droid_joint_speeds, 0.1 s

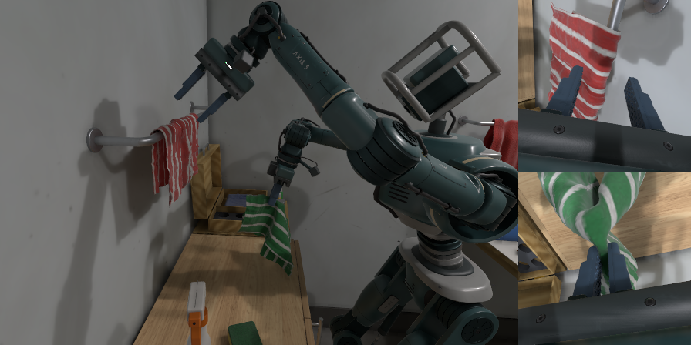R joints 97 26 -84 109 82 -95 85, 449 -56 236, 29 -2 -96, 5 100 0, 10. L joints 113 24 -65 62 67 -93 -58, 634 179 530, 70 -3 -71, 71 -3 70, 50. Torso joints 392. Base. Camera 513 781 585, -2 -95 -30, -100 1 3

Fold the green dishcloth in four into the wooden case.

[-0.09, -0.05, -0.11, -0.17, -0.24, 0.14, -0.11, 0.95, 0.00, 0.00, 0.00, 0.00, 0.00, 0.00, 0.00, 0.55, 0.000, 0.000, 0.000, 0.00]
